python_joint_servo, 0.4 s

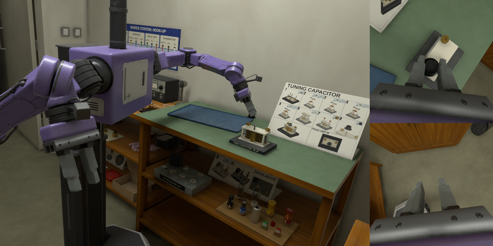R joints -49 47 -100 130 31 123 -30, 303 -551 200, 39 -14 -91, -33 -95 1, 31. L joints 110 76 68 114 49 74 28, 560 350 154, 54 4 -84, 8 -100 0, 27. Torso joints 753. Base. Camera 622 -971 511, -27 91 -32, 95 31 9
right.servo_j([-0.856, 0.821, -1.745, 2.272, 0.549, 2.155, -0.515])
right.gripper.move(0.031)
left.servo_j([1.920, 1.325, 1.192, 1.996, 0.851, 1.290, 0.487])
left.gripper.move(0.027)
torso.move(0.753)
base.move(0.000, 0.000, 0.000)

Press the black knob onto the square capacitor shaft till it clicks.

right.servo_j([-0.854, 0.814, -1.752, 2.275, 0.547, 2.149, -0.514])
left.servo_j([1.802, 1.211, 1.260, 1.921, 0.871, 1.210, 0.500])
left.gripper.move(0.000)
torso.move(0.756)
